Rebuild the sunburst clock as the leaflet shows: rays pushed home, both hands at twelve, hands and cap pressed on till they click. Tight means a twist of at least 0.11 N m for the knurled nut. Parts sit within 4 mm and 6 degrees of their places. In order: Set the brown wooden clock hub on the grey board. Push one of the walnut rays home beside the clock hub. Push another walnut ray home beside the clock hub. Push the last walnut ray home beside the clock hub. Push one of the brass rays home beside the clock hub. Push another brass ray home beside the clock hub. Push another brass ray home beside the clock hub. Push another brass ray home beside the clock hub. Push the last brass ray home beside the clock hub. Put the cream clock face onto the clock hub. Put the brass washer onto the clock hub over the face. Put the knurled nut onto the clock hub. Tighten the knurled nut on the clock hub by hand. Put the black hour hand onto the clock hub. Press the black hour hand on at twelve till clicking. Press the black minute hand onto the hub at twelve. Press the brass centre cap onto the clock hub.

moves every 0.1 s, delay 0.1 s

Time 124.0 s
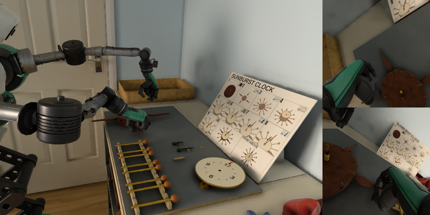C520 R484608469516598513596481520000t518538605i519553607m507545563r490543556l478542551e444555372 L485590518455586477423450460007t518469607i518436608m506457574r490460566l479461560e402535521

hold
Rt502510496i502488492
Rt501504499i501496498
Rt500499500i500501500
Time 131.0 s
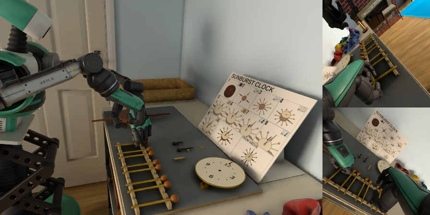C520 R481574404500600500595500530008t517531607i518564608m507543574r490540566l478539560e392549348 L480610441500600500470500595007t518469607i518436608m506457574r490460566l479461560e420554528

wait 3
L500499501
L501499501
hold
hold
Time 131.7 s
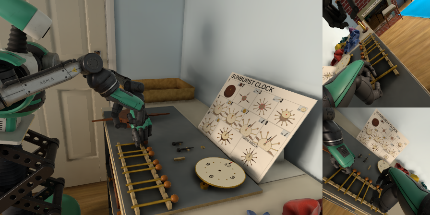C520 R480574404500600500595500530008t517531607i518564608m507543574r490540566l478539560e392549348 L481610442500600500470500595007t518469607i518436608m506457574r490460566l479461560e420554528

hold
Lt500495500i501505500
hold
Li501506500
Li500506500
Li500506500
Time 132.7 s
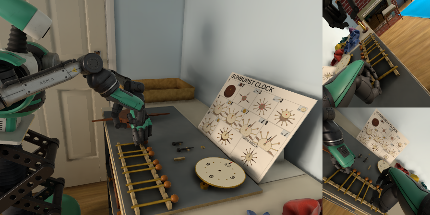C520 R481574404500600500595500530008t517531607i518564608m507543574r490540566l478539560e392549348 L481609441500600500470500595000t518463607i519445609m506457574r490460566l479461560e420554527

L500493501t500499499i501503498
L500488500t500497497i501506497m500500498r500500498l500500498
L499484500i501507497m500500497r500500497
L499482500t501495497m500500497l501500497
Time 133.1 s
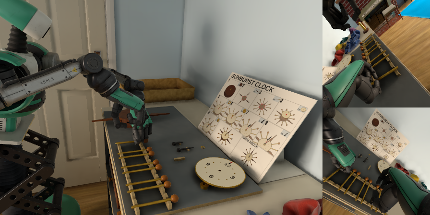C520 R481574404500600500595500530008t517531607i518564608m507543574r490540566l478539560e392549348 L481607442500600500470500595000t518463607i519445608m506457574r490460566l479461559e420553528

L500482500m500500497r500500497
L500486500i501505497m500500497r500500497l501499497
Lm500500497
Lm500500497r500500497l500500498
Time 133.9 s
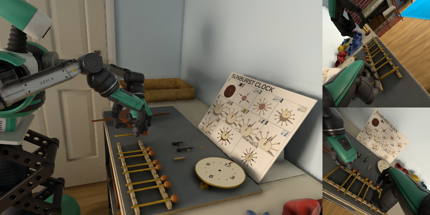C520 R481574404500600500595500530008t517531607i518564608m507543574r490540566l478539560e392549348 L481600442500600500470500595000t518464607i519446609m506456565r490459558l479460553e420550528

Lr499499498
hold
L500494500
L500485500r500498499l500499499
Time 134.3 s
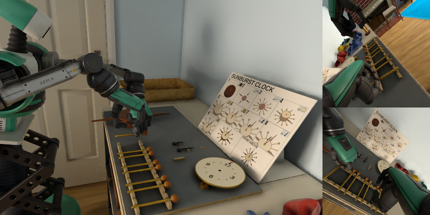C520 R481574404500600500595500530008t517531607i518564608m507543574r490540566l478539560e392549348 L481600442500600500470500595000t518464607i519446609m506455563r490458556l479459551e420550528

R500500505 L498473503500499500500
R500501513499499501500 L495464509500496500500e497477515
R502502527497498503500 L491466521500487500500
R503503541495497505500 L485478534499476500500
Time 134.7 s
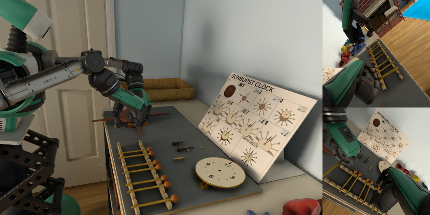C520 R481575407499600499595501530008t517531607i518564608m507543574r490540566l478539560e394549348 L479589444500600500466500594000t518464607i519446609m506455563r490457556l478458551e420545531

R504504553494497506500 L479492543499469501500
R504505560493496506500 L477498548498467501500e477468552
R504505562493496506500 L476499548498466501500e474468544
R504506562493496506500 L476499548499466501500
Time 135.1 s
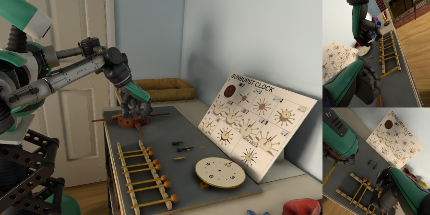C520 R483577429490599490593512535008t517531607i518564608m507543574r490540566l478539560e413545355 L472585462500600498430501572000t518464607i519446609m506455563r490457556l478458550e414533551

R504505563493496506500 L475499548499466502500
R504506563492496506500e550490555 L476499549499466502500
R504506564492496506500e543489559 L476499549499466501500e473486525
R504506563493496506500e537490563 L476500549500466501500e475486522
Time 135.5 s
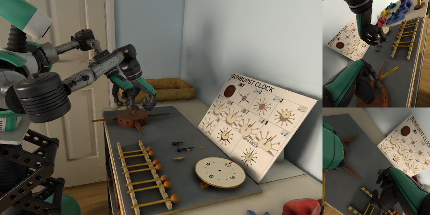C520 R485579457481596478589527538008t517531607i518564608m507543574r490540566l478539560e441541380 L461585484500600495403501526000t518464607i519446609m506455563r490457556l478458550e400523569

R503506563493495506500e530493566 L476499548500466501500e476490520
R503506563493495505500e523494569 L476499548499465501500e476493519
R503506563492496505500 L476500549499465500500e476494517
R504506563492496505500 L476500549500466500500
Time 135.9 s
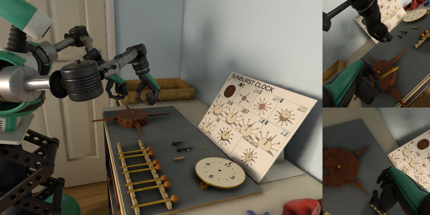C520 R487582482474590466583539539008t517531607i518564608m507543574r490540566l478539560e451538408 L452585504502600493402501478000t518464607i519446609m506455563r490457556l478458550e389519578

R503506560493496505500 L476500549500466501500
R503506554494496504500 L476501548500466501500
R502504542495497503500 L478509543500469501500e484503511
R502502529497498502500 L482520535500475501500
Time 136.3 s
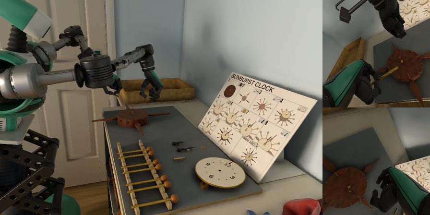C520 R488584504469584456578549539008t517531607i518564608m507543574r490540566l478539560e450538437 L443587523506600493422500437000t518464607i519446609m506455563r490457556l478458550e380521585

R502501516 L489533523500484501500
R501501506500499500500 L495544511501492501500
L499543503e515515498
L500532500e513510496
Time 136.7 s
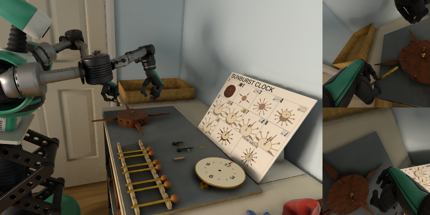C520 R489584508469583455577550539008t517531607i518564608m507543574r490540566l478539560e449539444 L440602530505600494433499426000t518464607i519446609m506455563r490457556l478458550e383527586

L500518500
L499508500
R500499500
hold
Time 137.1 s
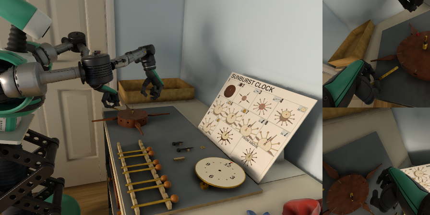C520 R489584508469584455577550539008t517531607i518564608m507543574r490540566l478539560e449539443 L440607530506600494433499426000t518464607i519446609m506455563r490457556l478458550e384529585

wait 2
L500500499501500501500t501494496i501504498
L501501499503499503500
L502502498504498504500
L503502497503498504500
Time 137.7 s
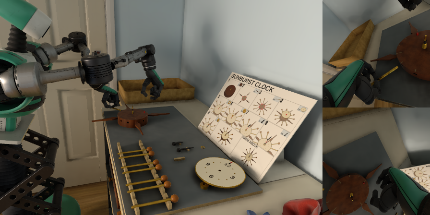C520 R489584508469584455577550539008t517531607i518564608m507543574r490540566l478539560e449539443 L440607530504600496433500426000t518464606i519446609m506455563r490457556l478458550e386528584

L504501497
L504500497501500501500
L503500498
hold
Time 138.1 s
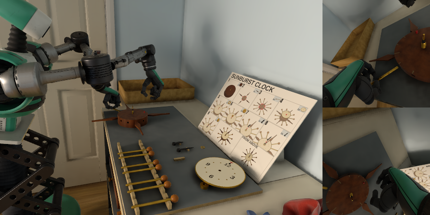C520 R489584508469584455577550540008t517531607i518564608m507543574r490540566l478539560e449539443 L442608529500600499434499425000t518463606i519446609m506455563r490457556l478458550e390528581

L500499499
hold
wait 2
L501500499
L503500497500499500500
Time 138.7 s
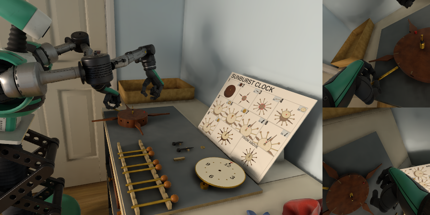C520 R489584508469584455577550540008t517531607i518564608m507543574r490540566l478539560e449539443 L442608528500600499434500425000t518463606i519446609m506455563r490457556l478458550e391528581

L505500494
L507499493
L508499492
L509499492
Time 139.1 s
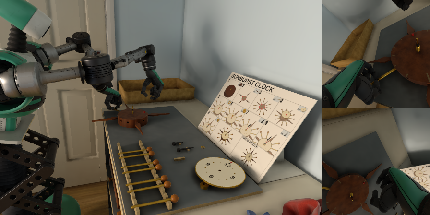C520 R489584508469584455577550540008t517531607i518564608m507543574r490540566l478539560e449539443 L444608526500600499435500424000t518463606i519446609m506455563r490457556l478458550e393528579

L508500493
L506500495
hold
L501499499
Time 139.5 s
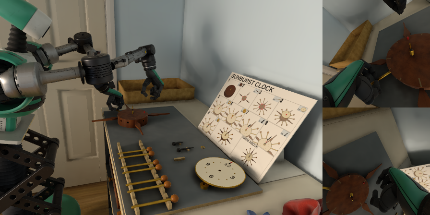C520 R489584508469584455577550540008t517531607i518564608m507543574r490540566l478539560e449539443 L447608523500600499435499424000t518463606i519446609m506455563r490457556l478458550e396529576

Lt501495498i501506496
hold
hold
Lt500498499i500503498
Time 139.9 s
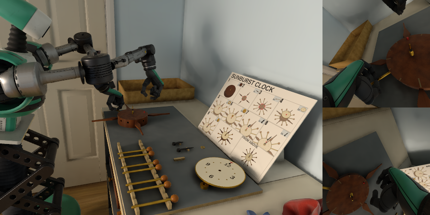C520 R489584508469584455577550540008t517531607i518564608m507543574r490540566l478539560e449539443 L447608523500600499435499424000t518463606i519446609m506455563r490457556l478458550e396529576

Lt500500499i500500501
Lt500501499i500499500
Lt500502499i500498500
Lt500505500i499493499m500501503r500501502l500501501
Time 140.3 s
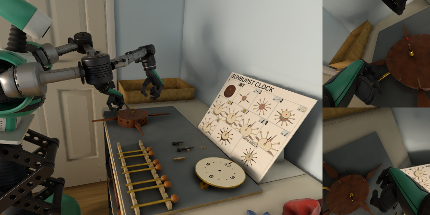C520 R489584508469584455577550539008t517531607i518564608m507543574r490540566l478539560e449539443 L447608523500600499435500424000t518464605i519445609m506455563r490457556l478458550e396529576

Lt500507502i499491499m500500506r500504504l501502505
Lt500504501i499493499m500502507r500501505l500501504
Lm500501507r500501503l501502504
Lm500500505r500499505l500501504
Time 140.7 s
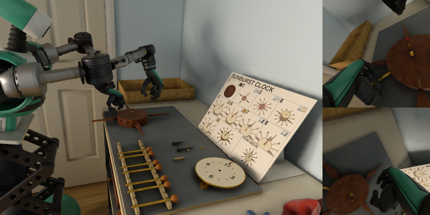C520 R489584508469584455577550540008t517531607i518564608m507543574r490540566l478539560e449539443 L447608523500600499435500424007t518469606i518437608m506457570r490459560l478460555e396529576

Lm500499504l501501504
R499499495501500499500 L500495500l500499503e499495499
R499498487502501499500 L500486500r500500502l500500502e496491501
R498496473503502498500 L499474499l500500501
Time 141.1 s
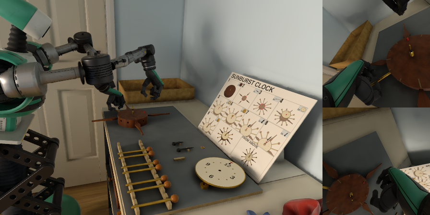C520 R488584506470585456578549540008t517531607i518564608m507543574r490540566l478539560e450538440 L447606523500600499435500424008t518469606i518436608m506456574r490459564l478461559e395527576

R497495459505503496500e511497444 L499464499r500501501
R496494448507503495500e508497431 L502458495500502500500r500501501
R495494440507504495500e501499425 L505457487500507499500
R495493437508504495500e493502424 L510466475501515498500
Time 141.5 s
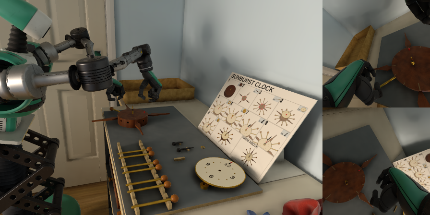C520 R487582490473589463582541540008t517531607i518564608m507543574r490540566l478539560e452538421 L448592522501600499433500425008t518469606i518436608m506456574r490460566l478461559e392523577

R495493436508504495500e485503425 L516481463502525496500
R495493436508504495500 L521494455503531495500
R495494436507505495500 L522499451502533494500e516500483
R495493436507505495500 L522500450502533494500e515500484
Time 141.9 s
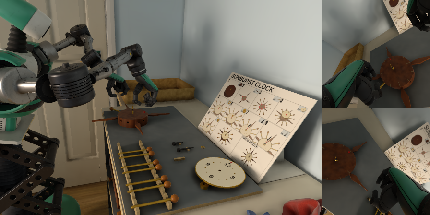C520 R485580465480595475587529539008t517531607i518564608m507543574r490540566l478539560e446539391 L454585507506600501412506453008t518469606i518436608m506456574r490460566l478461559e395518572

R495493437507504494500 L522500450502533493500e515503485
R494493437507504494500 L522500450502533493500e515506487
R494493436507504494500 L522500450501534494500e514506486
R494493436507504494500 L522501451500534494500e514510487
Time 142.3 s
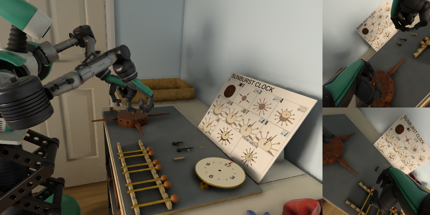C520 R482578439487598486592517536008t517531607i518564608m507543574r490540566l478539560e429543366 L463585486514599499401514498008t518469606i518436608m506456574r490460566l478461559e401519565

R494495437507504494500 L523502452498533494500e514513488
R495494441506504494500 L524501452497533494500e514516487
R495494446505504495500 L523501452496533495500e515516485
R496495457504503496500 L522502454495533495500e515512480
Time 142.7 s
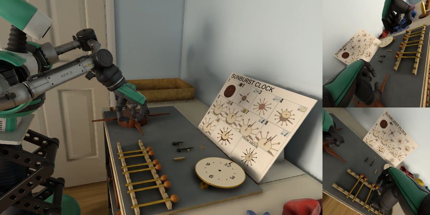C520 R480575412497600497595504531008t517531607i518564608m507543574r490540566l478539560e399548349 L473585463519597488415522547008t518469606i518436608m506456574r490460566l478461559e409525557

R498497471503502497500 L521501457495531495500e514509477
R499499483502501498500 L520502460495528496500e515517477
R500499492 L519500463495526496500e518533477
L519501465496524496500e517550478
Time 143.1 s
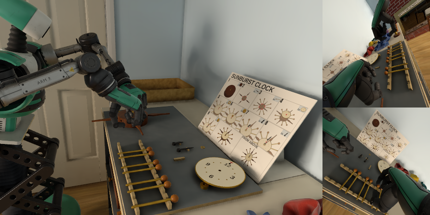C520 R479574404501600500595499530008t517531607i518564608m507543574r490540566l478539560e391549348 L480585447517596476438529573008t518469606i518436608m506456574r490460566l478461559e413528549

L518504467496524496500e516559471
L517513468496524497500e512559460
L513524472496521497500
L507536482497512498500
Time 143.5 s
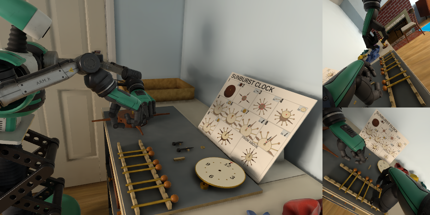C520 R479574404501600500595500530008t517531607i518564608m507543574r490540566l478539560e390549348 L487590432511593466469536588008t518469606i518436608m506456574r490460566l478461559e420554532

L502540493
L501533500
L500520501500500499500
L500509500
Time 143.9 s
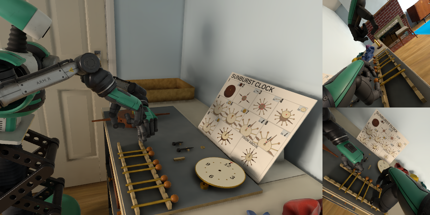C520 R479574404501600500595500530008t517531607i518564608m507543574r490540566l478539560e390549348 L488603430511593464473537589008t518469606i518436608m506456574r490460566l478461559e418563528

hold
L500500500
hold
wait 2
L496499496
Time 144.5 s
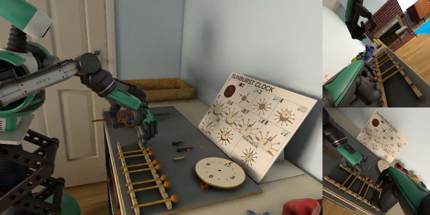C520 R479574404500600500595500530008t517531607i518564608m507543574r490540566l478539560e390549348 L488604430511593464473537589008t518469606i518436608m506456574r490460566l478461559e418564528

L492500492
L492503492
L494507495e500499500
L497510498
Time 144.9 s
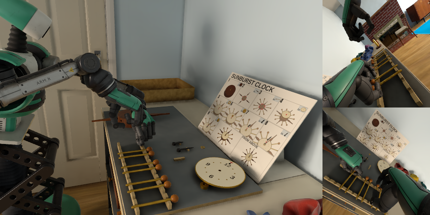C520 R479574404500600500595500530008t517531607i518564608m507543574r490540566l478539560e390549348 L485604427511593464473537589008t518469606i518436608m506456574r490460566l478461559e418564528

L499510499
L499510500
L500508500
L500505500
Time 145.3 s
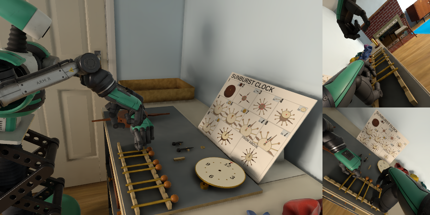C520 R479574404500600500595500530008t517531607i518564608m507543574r490540566l478539560e390549348 L485608427511593464473537589008t518469606i518436608m506456574r490460566l478461559e418565527

hold
hold
hold
Lt500495500i501505500
hold
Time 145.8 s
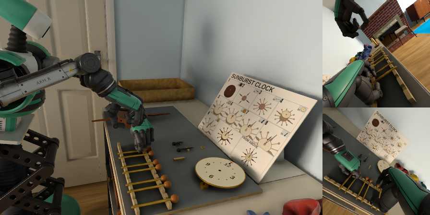C520 R479574404500600500595500530008t517531607i518564608m507543574r490540566l478539560e390549348 L485609427511593464473537589008t518469606i518436608m506456574r490460566l478461559e418566527

Li501505500
Li500505500
Li500505500
Lt500499500i500505500
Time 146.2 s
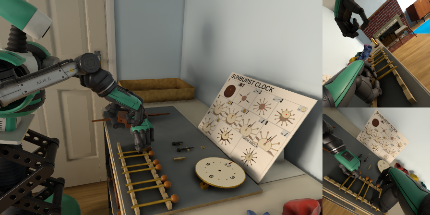C520 R479574404500600500595500530008t517531607i518564608m507543574r490540566l478539560e390549348 L485609427511593464473537589000t518464606i519443608m506456574r490460566l478461559e418566527

Lt500498500i501505499
Lt500497500
Lt500501500i500501499
Lt500498498i500503498m500500499r500500499l501500499
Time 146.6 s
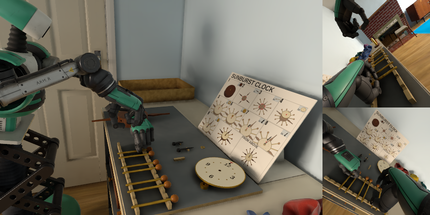C520 R479574404500600500595500530008t517531607i518564608m507543574r490540566l478539560e390549348 L485609427511593464473537589000t518463607i519446608m506456574r490460566l478461559e418566527

Lt501497497i501505497m500500497r500500497l501500497
hold
L500497500t501495498m500500497r500500497
L500493500t500495498m500500497r500500497l501500497
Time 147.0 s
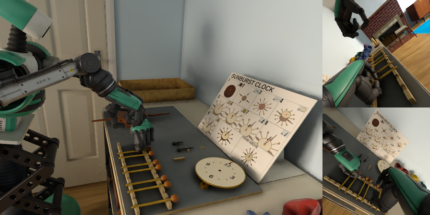C520 R479574404500600500595500530008t517531607i518564608m507543574r490540566l478539560e390549348 L485609427511593464473537589000t518464606i519447608m506456571r490460563l479461557e418566527

L500488500m500500497
L500485501m500500497r500500497
L500482501m500500497r500500497l500500498
L500482500
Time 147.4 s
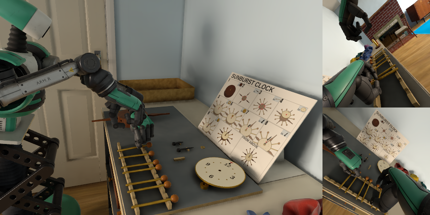C520 R479574404500600500595500530008t517531607i518564608m507543574r490540566l478539560e390549348 L485605427511593464473537589000t518464606i519447608m507456568r490460560l480461554e418564527

L500486500m500500497r500499497l500499498
L500493500
hold
Lm500499498r499499499l500499499
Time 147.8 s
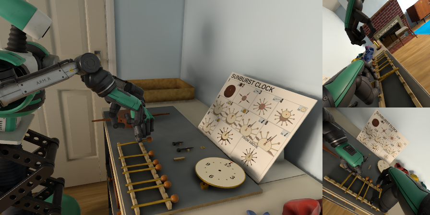C520 R479574404500600500595500530008t517531607i518564608m507543574r490540566l478539560e390549348 L485600427511593464473537589000t518464606i519447608m507456564r491459557l479460552e419561528

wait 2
L500490500r500498499l500499500
L499480501
L497468505500498500500e502476512
L493463509501494500500e502468520
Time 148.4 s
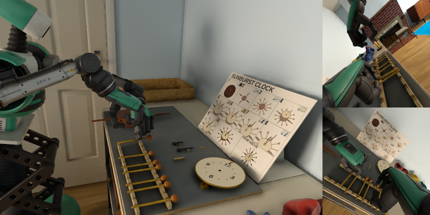C520 R479574404500600500595500530008t517531607i518564608m507543574r490540566l478539560e390549348 L485597427511593464473537589000t518464606i519447608m507455563r490457556l478459551e419559529

L490470514502488501500e499457527
L487485516502482502500e494444525
R500499501 L486493518501479503500
R500500505500500501500 L486496518501480503500
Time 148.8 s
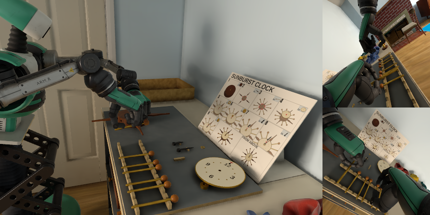C520 R479574404500600500595500530008t517531607i518564608m507543574r490540566l478539560e390549348 L481586433516594469456535583000t518464606i519447608m507455563r490457556l478458551e417535540

R500501509499500501500 L486499519501482503500e485447500
R501501512498499501500 L487500518501482503500e489473508
R502501519498499502500 L485500520501480504500e494496517
R503502534496498504500 L482497525502474504500
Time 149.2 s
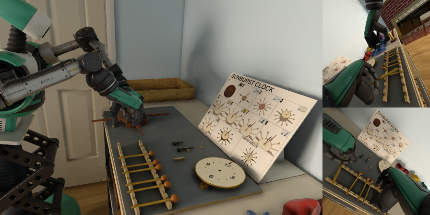C520 R479575407499600499595501530008t517531607i518564608m507543574r490540566l478539560e393549348 L476586440519595475437531571000t518464606i519447608m507455563r490457556l478458551e413522541

R503505548495497505500 L478499530503470504500
R505505558494496506500 L477497532503468503500
R505506562493496507500 L476499533503467504500e493487504
R506506563492496507500 L476499532503467505500e494484496
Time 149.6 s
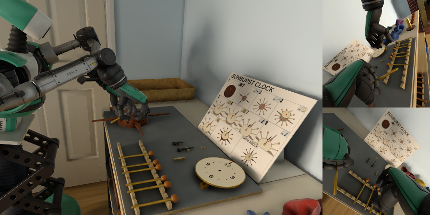C520 R481576424492599493594510533008t517531607i518564608m507543574r490540566l478539560e411546354 L468585452522596486413526543000t518464606i519447608m507455563r490457556l478458551e411521548

R505506563493496506500 L476499533503467505500e494483494
R505507563493496506500e550489552 L476500533502467505500
R505506564493495506500 L476500533501467505500
R505505564492495506500 L476500533500468505500
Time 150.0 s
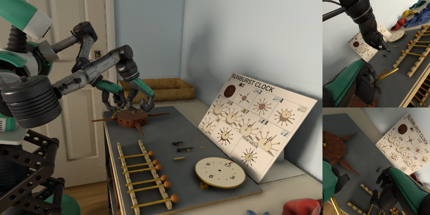C520 R484579452482596480589525537008t517531607i518564608m507543574r490540566l478539560e440541378 L458585468520598499402520494000t518464606i519447608m507455563r490457556l478458551e408514547

R504507564492496505500 L475500534498468506500
R504507564493496505500 L476500535497467505500e497498505
R504506564493496505500 L476500535497467505500e496496504
R504506563493495505500 L476500534497467505500e494493504
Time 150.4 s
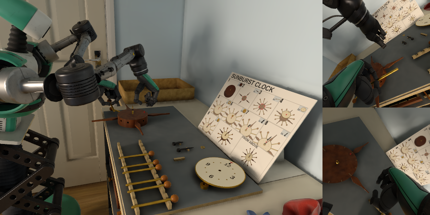C520 R486581474476592470585535539008t517531607i518564608m507543574r490540566l478539560e450540399 L450585481514599502411514457000t518464606i519447608m507455563r490457556l478458551e407513549

R504506561493496505500 L476500534497468506500e493494507
R504506555494496504500 L476501534497467506500e493496509
R503504546495497503500 L476501534497467506500e489490508
R502503532496497502500 L477503532497467506500e487486506
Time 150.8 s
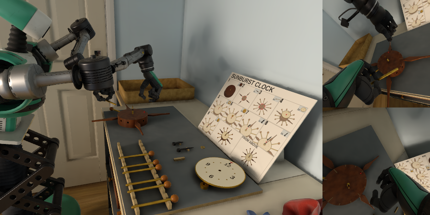C520 R488584499470586459579546539008t517531607i518564608m507543574r490540566l478539560e452539430 L441585495507600502438506421000t518464606i519447608m507455563r490457556l478458551e404511552

R502501519 L479509528497471505500e493498510
R502500508500499500500 L483521523498478504500
L487535517499486503500
L494543509500493502500
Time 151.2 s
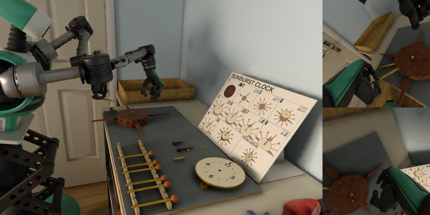C520 R489584508469584455577550540008t517531607i518564608m507543574r490540566l478539560e448539444 L432589507502600499474500404000t518464606i519447608m507455563r490457556l478458551e401510557

L498542502
L499532499
L499519499
L500508500
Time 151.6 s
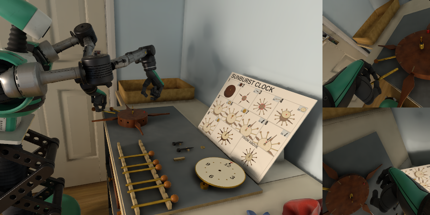C520 R489585508469584455577550540008t517531607i518564608m507543574r490540566l478539560e449539444 L431606509500600500480500402000t518464606i519447608m507455563r490457556l478458551e407519556

hold
hold
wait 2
L500500501499498498500
L501501503499497496500
